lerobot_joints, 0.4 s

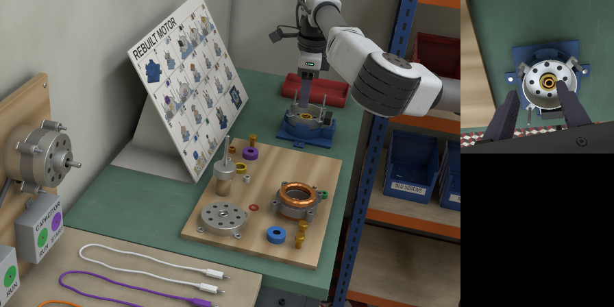R joints -43 104 82 116 74 91 104, 650 -126 100, 0 0 -100, 4 -100 0, 47. Torso joints 588. Camera 635 1193 737, 11 -84 -53, -98 -18 8
{"j1.pos": -42.8, "j2.pos": 103.7, "j3.pos": 82.2, "j4.pos": 115.9, "j5.pos": 74.3, "j6.pos": 90.8, "j7.pos": 103.8, "grip.pos": 43, "t1.pos": 587.7}

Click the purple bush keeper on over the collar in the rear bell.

{"j1.pos": -51.3, "j2.pos": 105.3, "j3.pos": 82.1, "j4.pos": 106.7, "j5.pos": 73.0, "j6.pos": 92.7, "j7.pos": 96.6, "grip.pos": 43, "t1.pos": 587.7}
